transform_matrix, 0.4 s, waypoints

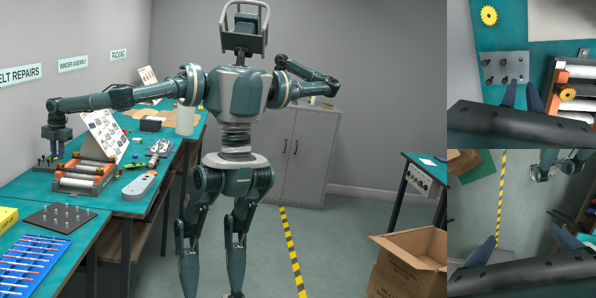R 308 -369 312, 0 0 -100, 0 100 0, 110. L 114 726 71, 0 0 -100, -56 -83 0, 20. Base. Camera -1493 722 644, 87 -40 -30, -38 -92 12
right matrix: -1.000 0.000 0.000 0.308 0.000 1.000 0.001 -0.369 0.000 0.001 -1.000 0.312; gripper: 0.110
left matrix: 0.831 -0.556 0.004 0.114 -0.556 -0.831 -0.004 0.726 0.006 0.001 -1.000 0.071; gripper: 0.020
base: 0.000 0.000 0.000

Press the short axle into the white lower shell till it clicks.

right matrix: -1.000 0.000 0.000 0.308 0.000 1.000 0.000 -0.369 0.000 0.000 -1.000 0.312
left matrix: 0.831 -0.556 -0.004 0.114 -0.556 -0.831 -0.001 0.727 -0.003 0.003 -1.000 0.062
